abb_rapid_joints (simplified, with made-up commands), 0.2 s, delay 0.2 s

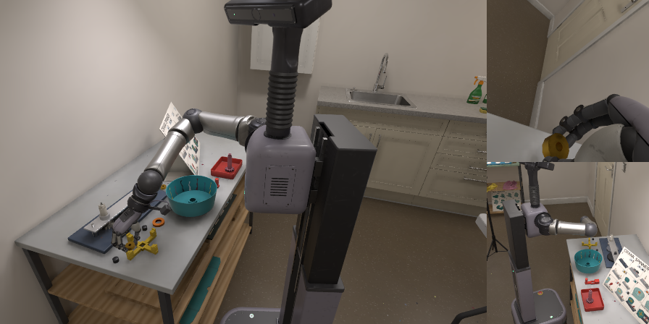R joints 90 35 69 110 -126 -42 49, 467 39 80, 0 0 -100, 71 70 0, 19, tips 13 22 104, 21 54 106, 5 54 105, -8 35 48. Torso joints 793. Base. Camera 136 623 688, 0 -88 -47, -100 -1 3
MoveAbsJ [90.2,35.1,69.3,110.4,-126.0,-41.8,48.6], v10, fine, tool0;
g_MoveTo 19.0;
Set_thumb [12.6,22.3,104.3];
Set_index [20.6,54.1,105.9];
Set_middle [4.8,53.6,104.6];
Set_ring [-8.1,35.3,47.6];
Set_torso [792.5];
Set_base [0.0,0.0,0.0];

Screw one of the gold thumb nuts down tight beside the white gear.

MoveAbsJ [96.4,36.4,70.7,96.0,-105.5,-40.7,30.9], v300, fine, tool0;
g_MoveTo 4.0;
Set_thumb [13.6,35.3,101.3];
Set_index [18.7,45.1,102.9];
Set_middle [5.5,50.4,103.9];
Set_ring [-9.1,36.3,46.6];
Set_torso [791.2];
Set_base [-0.2,0.2,0.0];
